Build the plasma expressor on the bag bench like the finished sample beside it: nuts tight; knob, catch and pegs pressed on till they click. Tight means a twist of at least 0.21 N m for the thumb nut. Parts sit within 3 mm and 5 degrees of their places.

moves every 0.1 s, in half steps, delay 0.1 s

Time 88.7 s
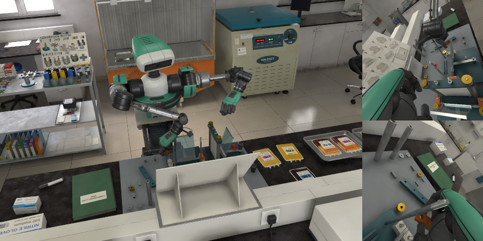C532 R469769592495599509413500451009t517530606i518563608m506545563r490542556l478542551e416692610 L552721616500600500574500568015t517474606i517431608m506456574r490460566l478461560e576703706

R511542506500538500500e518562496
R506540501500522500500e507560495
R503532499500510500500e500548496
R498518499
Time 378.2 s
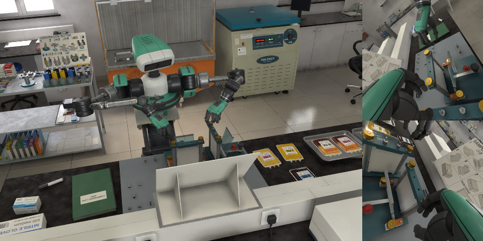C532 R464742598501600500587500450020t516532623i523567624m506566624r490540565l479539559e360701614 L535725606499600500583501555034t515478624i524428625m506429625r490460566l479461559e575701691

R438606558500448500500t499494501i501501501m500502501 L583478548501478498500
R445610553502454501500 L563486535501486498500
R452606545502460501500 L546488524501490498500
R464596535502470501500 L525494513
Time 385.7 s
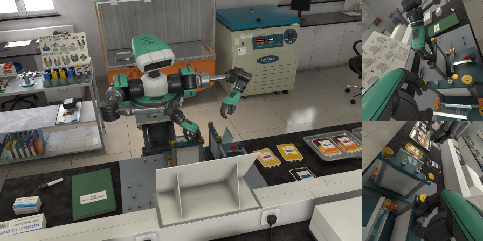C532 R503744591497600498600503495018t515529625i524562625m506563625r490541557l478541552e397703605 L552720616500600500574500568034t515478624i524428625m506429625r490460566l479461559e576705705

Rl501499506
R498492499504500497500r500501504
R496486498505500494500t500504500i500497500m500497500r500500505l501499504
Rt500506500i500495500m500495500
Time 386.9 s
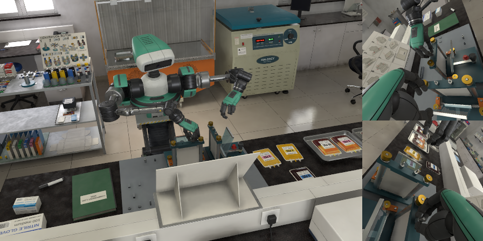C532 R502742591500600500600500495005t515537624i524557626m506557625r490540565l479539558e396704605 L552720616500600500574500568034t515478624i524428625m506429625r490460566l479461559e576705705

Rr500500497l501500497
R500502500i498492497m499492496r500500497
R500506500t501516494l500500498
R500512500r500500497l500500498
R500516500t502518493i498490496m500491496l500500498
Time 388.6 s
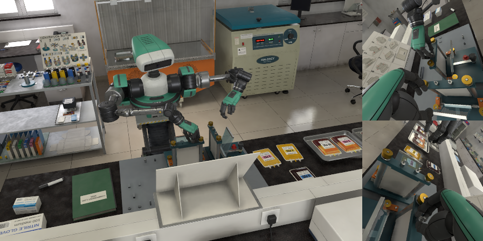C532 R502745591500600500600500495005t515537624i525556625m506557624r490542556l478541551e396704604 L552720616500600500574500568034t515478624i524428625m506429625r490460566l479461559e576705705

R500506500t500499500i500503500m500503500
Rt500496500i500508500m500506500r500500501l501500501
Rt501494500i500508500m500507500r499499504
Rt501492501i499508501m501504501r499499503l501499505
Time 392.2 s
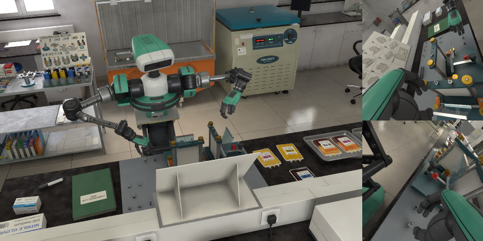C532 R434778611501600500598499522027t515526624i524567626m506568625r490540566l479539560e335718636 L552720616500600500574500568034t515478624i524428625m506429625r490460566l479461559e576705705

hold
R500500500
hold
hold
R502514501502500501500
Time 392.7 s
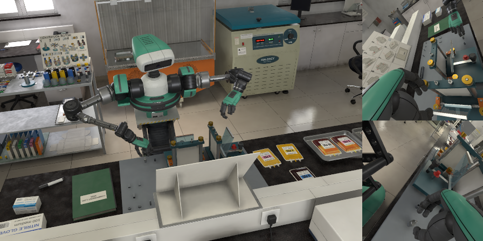C532 R434780611501600500598499522027t515526624i524567626m506568625r490540566l479539560e335719636 L552720616500600500574500568034t515478624i524428625m506429625r490460566l479461559e576705705

R502528501
R500534500
R498530499
R500526500
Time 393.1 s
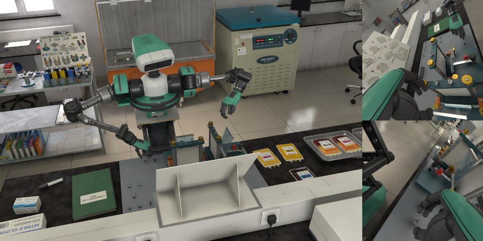C532 R434785611500600501598500522027t515526624i524567626m506568625r490540566l479539560e336720635 L552721616500600500574500568034t515478624i524428625m506429625r490460566l479461559e576705705

R501524503t500503500i500496500m500497500
Rt500505500i500494500m500495500
R500504500i500494500m500495500
Rt500504500i500494500m500495500
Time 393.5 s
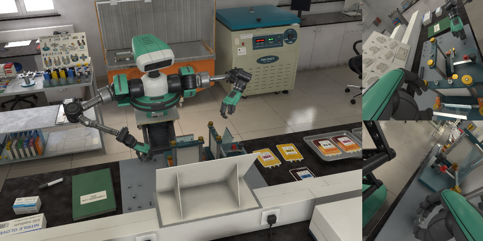C532 R434789611500600501598500522022t515528624i524564626m506565626r490540566l479539560e337722635 L552720616500600500574500568034t515478624i524428625m506429625r490460566l479461559e576705705

Rt500504500i500494500m500495500
Ri500494500m500495500
Rt500504500i500494500m500494500
R500500500t500504500i500494500m500494500
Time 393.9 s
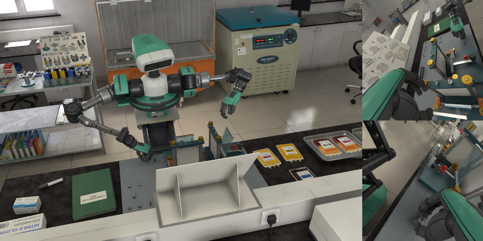C532 R434789611500600501598500522010t515533624i524557626m506559626r490540566l479539560e337722635 L552720616500600500574500568034t515478624i524428625m506429625r490460566l479461559e576705705

Rt500501499i500497499m500499499
Rt500505498i499497498m500498498r500500499l500500499
Rt501510497i498496498m500496497r500500497l500500498
Rl501500497
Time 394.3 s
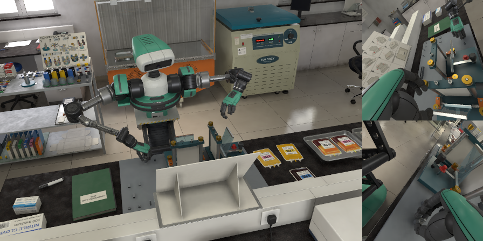C532 R434789611500600501598500522007t515533624i524554626m506557625r490540566l479539560e337722635 L552720616500600500574500568034t515478624i524428625m506429625r490460566l479461559e576705705

R500496500t501508498i499497499m500496499r500500497
R500482500t501507498i499496498m500496498r500500497l501500497
R503462499500502500500r500500497
R513440498r500500497l500500498e501478494
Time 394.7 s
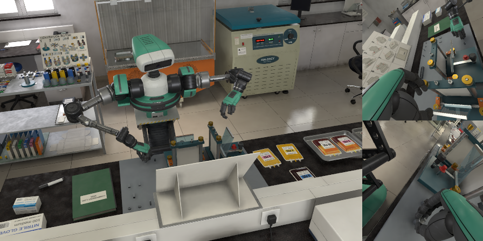C532 R434788611500600501598500522006t515535624i524554626m506557626r490540563l479539556e336721635 L552720616500600500574500568034t515478624i524428625m506429625r490460566l479461559e576705705

R528426494500504500500r500500497l500500498
R552412487500506500500
R574406480500510500500
R590402475500512500500r500501498l500501499
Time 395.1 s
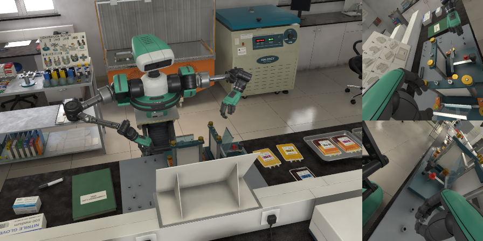C532 R439774609500600501598500519006t515535624i524554625m507557625r490540559l479539554e339718631 L552720616500600500574500568034t515478624i524428625m506429625r490460566l479461559e576705705

R600406473500512500500
R605408471500514500500e589466429
R606412469500514500500r499501499l500501499e594458436
R608414466500516500500
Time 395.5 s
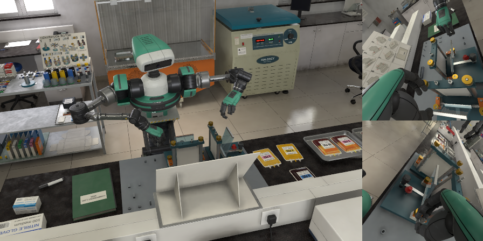C532 R458756604500600501599500511006t515535624i524554625m507557625r490541558l479540553e353713617 L552721616500600500574500568034t515478624i524428625m506429625r490460566l479461559e576705705

R607420463498514499500t502509497r500501499l500501499
R599430457498514499500t502510497i499495499m499495498r500501499l500501499
R586446452498512499500
R568474456499510497500i499494498r500501499
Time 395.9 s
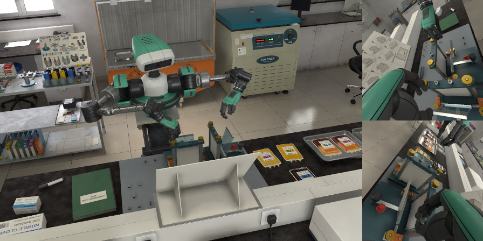C532 R479740596499600501600501501006t515535624i524554626m506557625r490542557l478541551e374705608 L552720616500600500574500568034t515478624i524428625m506429625r490460566l479461559e576705705

R549500462499506497500
R526522475498504499500e527500496
R511528488t501508497i499496498
R501522498t501507498m500496498
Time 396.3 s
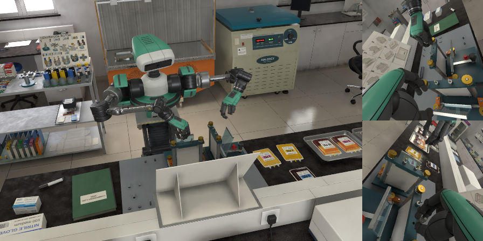C532 R490738589499600501600501496005t515535624i524554625m506557625r490542556l478542551e385704605 L552721616500600500574500568034t515478624i524428625m506429625r490460566l479461559e576705705

Ri499497499
hold
Rt501507498m500497499
hold
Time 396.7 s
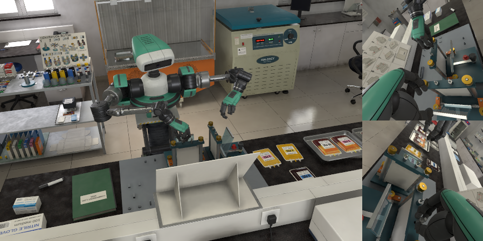C532 R490741588500600500600500495006t515535624i524554626m506557625r490542556l478542551e385704605 L552720616500600500574500568034t515478624i524428625m506429625r490460566l479461559e576705705

R500502500497500501500
R500504500494500503500
R501506503494500503500
R501508503
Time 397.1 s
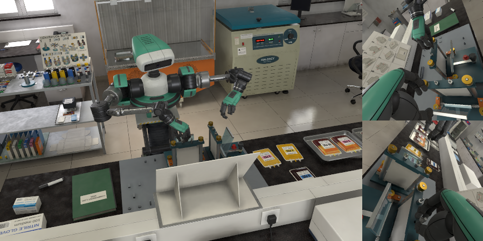C532 R490741588499600498600501495006t515535624i524554626m506557625r490543556l478542551e385704605 L552720616500600500574500568034t515478624i524428625m506429625r490460566l479461559e576705705

R500508500
R500508500
R500508500
R500510500
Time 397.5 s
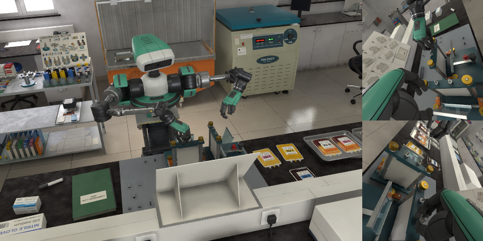C532 R490743588498600497600502495006t515535624i524554626m506557625r490543556l478542551e385704605 L552720616500600500574500568034t515478624i524428625m506429625r490460566l479461559e576705705

Rt501507498i499496498m500496498
Rt501509498i499495498m500495498
R498506499t501510497
Rm500495498
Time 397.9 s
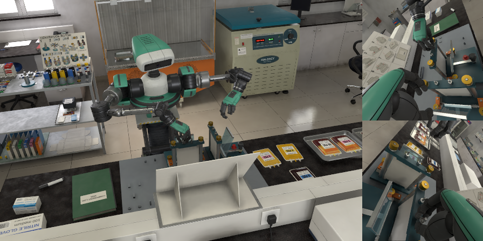C532 R490744588498600497600502495005t515535624i524554625m506557625r490543556l478542551e386705605 L552720616500600500574500568034t515478624i524428625m506429625r490460566l479461559e576705705

Ri498495498
Rt501512496i498494498m500494497
Rt502519493i497490496m499490495
R498502499t502515495i498492497m499492496
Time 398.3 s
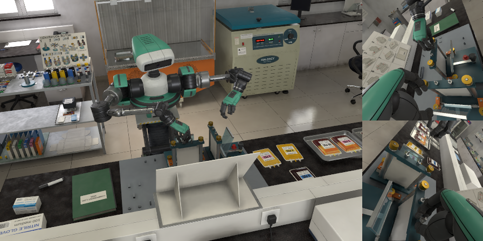C532 R490744588498600497600502495005t515536624i524554625m506557625r490543556l478542551e385705605 L552720616500600500574500568034t515478624i524428625m506429625r490460566l479461559e576705705

Rt500505499i499498499m500498499
Rt500499500i500501500m501501500
Rt500498500i500502500m501502500
Rt500498500i500502500m500502500
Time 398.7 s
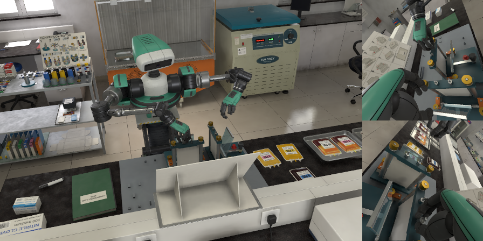C532 R490744588498600497600502495007t515535624i524555625m506558625r490543556l478542551e385705605 L552720616500600500574500568034t515478624i524428625m506429625r490460566l479461559e576705705

Rt500497500i500502500m500502500
Rt500496500i500504500m500504500
Rt500497500
Rt500499500i500506500m500503500r500498503l500499501
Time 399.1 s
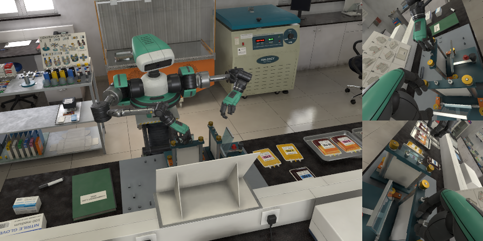C532 R490744588498600497600502495014t515531624i524558625m506561625r490543556l478542551e385705605 L552720616500600500574500568034t515478624i524428625m506429625r490460566l479461559e576705705

Rr500498506l501498505
Rr500499505l500499504
R500492500504500497500r500500503l501498504
R498484499505500494500t500502500i500497500m500498500r500500505l501499505
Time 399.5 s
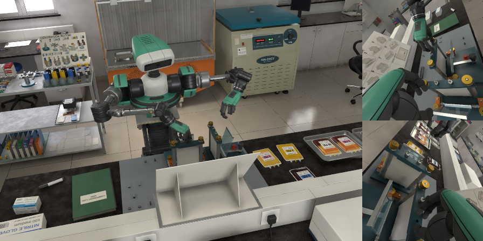C532 R490744588498600497600502495018t515531624i524563625m506563625r490541561l478540555e385705605 L552720616500600500574500568034t515478624i524428625m506429625r490460566l479461559e576705705

R497486496505500496500t500504500i500495500m500496500l501499504
Rm500496500
Rt500503500i500495500m500495500
Rt500503500i500495500m500495500
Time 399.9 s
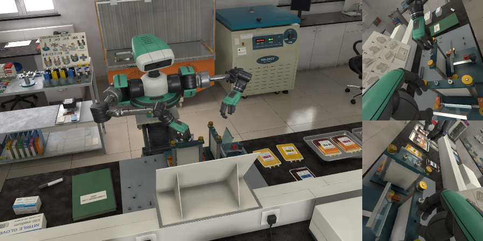C532 R490742588500600500600500495010t515534624i524559625m506559625r490541566l479539559e385705605 L552720616500600500574500568034t515478624i524428625m506429625r490460566l479461559e576705705

Ri500495500m500495500
Rt500503501i500494500m500495500
Rt500503501m500495500
Rt500504500
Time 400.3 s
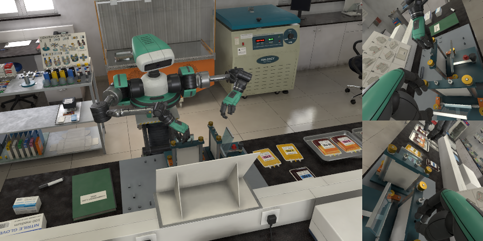C532 R490742588500600500600500495001t515537625i524553626m506553625r490541566l479539559e385705605 L552720616500600500574500568034t515478624i524428625m506429625r490460566l479461559e576705705

Rt500506500
Rt500506498i499497499m500498499
R499504502t501513495i498493497m499494497r500500498l500501498
R499508502t501513495r500500497l501500497
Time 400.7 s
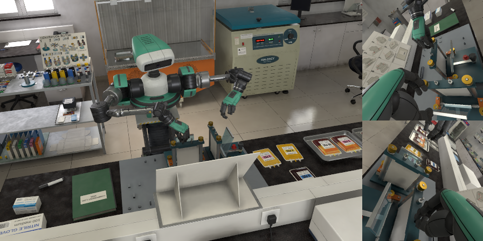C532 R490742588500600500600500495000t515541624i524550626m506551625r490541566l479539559e385705605 L552720616500600500574500568034t515478624i524428625m506429625r490460566l479461559e576705705

R500512500t500504499i499498499m500498499l501500497
R500514500t500502500r500500497l501500498
R500516500t501503499r500500497l500500498
R499516502l500501498
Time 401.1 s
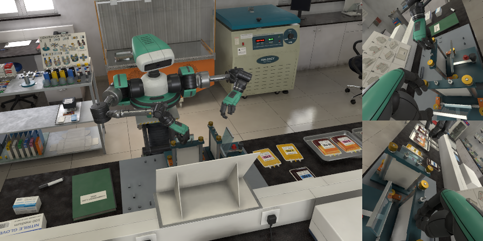C532 R490744588500600500600500496000t515541624i524550625m506550625r490541562l479539556e385706605 L552720616500600500574500568034t515478624i524428625m506429625r490460566l479461559e576705705

R500516500r499501499
R500518500t501511496i498495498m499495498l500501500
R500520500t502519492i497491496m499491495r500501499l500501499
Rt503522490i497489495m499490494r500501498l500501498
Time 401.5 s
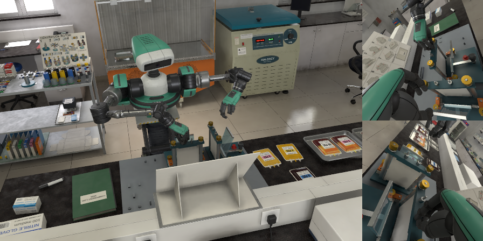C532 R490745588501600499600499495000t515542624i523550625m506549625r490541560l479540554e384707605 L552720616500600500574500568034t515478624i524428625m506429625r490460566l479461559e576704705

R503514499t503521491r500501497
R501506498t503517493i498490496m500492496
R500504500t502510496i499496499m500498498r500499501l500500501
Rt501496500i500506501m500508501r500500503l500500503
